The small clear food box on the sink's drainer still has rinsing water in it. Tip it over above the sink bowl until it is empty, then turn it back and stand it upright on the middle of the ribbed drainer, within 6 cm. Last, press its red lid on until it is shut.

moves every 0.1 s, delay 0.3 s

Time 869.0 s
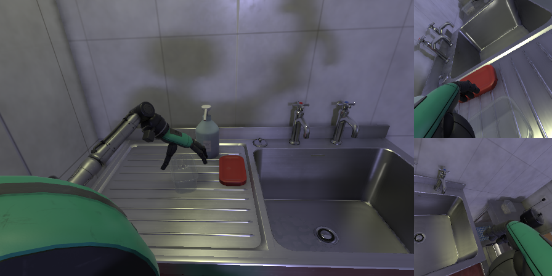C528 R601516327499600500576501565096t515488623i521606624m504606625r487607622l472604602e579503233 L479606405500600502401501483096t515522617i521384618m504384620r487384616l472386595e427572327

L546501505510510500500t500494503i500501500m501500500
L544503505509509500500t500485506i500508503m500504501
L539507509506506500500t500499501i500499500m501500500
L532511512504504500500t500498500i499500500m500501500
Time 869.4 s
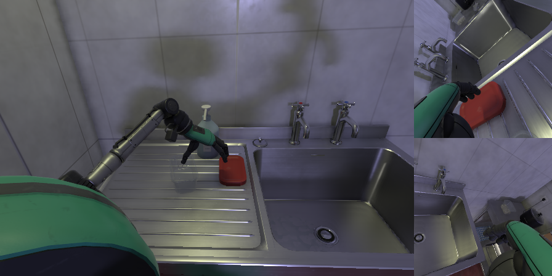C528 R601516327499600500576501565096t515488623i521606624m504606625r487607622l472604602e579503233 L498604406500599515400500497096t515525616i521386620m504385621r487385617l472388597e435572331

L523511512t500505498i500496498m500498499
L514509509
L505505504m500499500
L501502500
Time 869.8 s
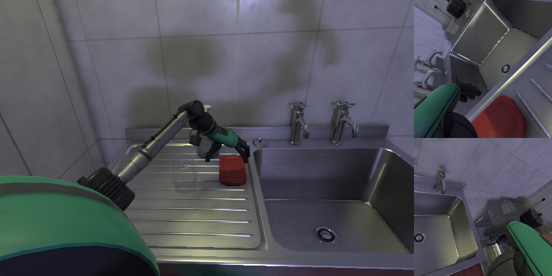C528 R601516327499600500576501565096t515488623i521606624m504606625r487607622l472604602e579503233 L515607410501597524400499508096t515518619i521388621m504387621r487385617l472388597e448573335

hold
hold
L500505502
L500511503
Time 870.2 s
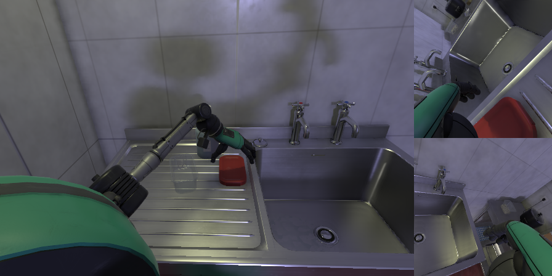C528 R601516327499600500576501565096t515488623i521606624m504606625r487607622l472604602e579503233 L519610412502597524400500508096t515520618i521387620m504386621r487385617l472388597e452573335

L500517503
L500519503
L500518502
L500515501
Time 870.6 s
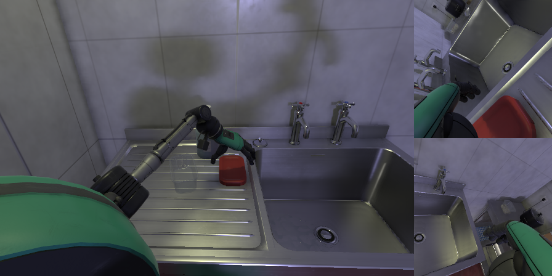C528 R601516327499600500576501565096t515488623i521606624m504606625r487607622l472604602e579503233 L519612413502597524400500508096t515520618i521387620m504386621r487385617l472388597e453574335

L500513500
L500511500
L500506500
hold
